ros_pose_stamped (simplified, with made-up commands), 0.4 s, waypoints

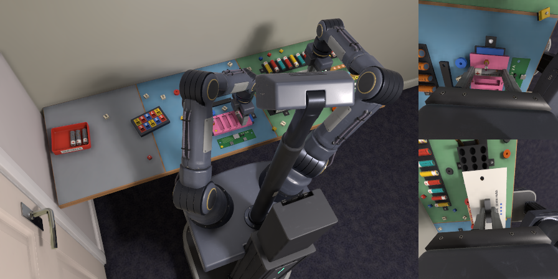R 372 -382 197, 0 0 -100, -100 0 0, 13. L 382 -110 33, 0 0 -100, -100 0 0, 63. Base. Camera -326 335 1202, 47 -21 -86, -35 -94 4
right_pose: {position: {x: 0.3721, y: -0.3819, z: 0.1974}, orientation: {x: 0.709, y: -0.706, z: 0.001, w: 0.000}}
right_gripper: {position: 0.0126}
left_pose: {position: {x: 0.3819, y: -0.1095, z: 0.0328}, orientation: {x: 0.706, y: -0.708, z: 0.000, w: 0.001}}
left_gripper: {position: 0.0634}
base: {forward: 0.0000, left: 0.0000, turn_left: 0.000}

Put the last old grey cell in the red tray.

right_pose: {position: {x: 0.3720, y: -0.3822, z: 0.1975}, orientation: {x: 0.709, y: -0.706, z: 0.001, w: 0.000}}
right_gripper: {position: 0.0004}
left_pose: {position: {x: 0.3817, y: -0.1088, z: 0.0390}, orientation: {x: 0.706, y: -0.708, z: -0.001, w: -0.001}}
left_gripper: {position: 0.0499}
base: {forward: -0.0001, left: 0.0000, turn_left: 0.000}
